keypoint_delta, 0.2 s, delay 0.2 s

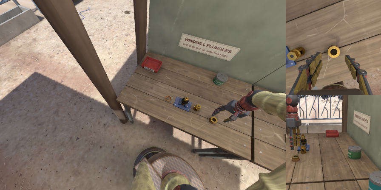R 526 729 218, 0 100 0, 74 0 -67, 66. Base. Camera 1715, 0 88 47, 100 0 0

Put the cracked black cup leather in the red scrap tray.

R442451542498499499499501500
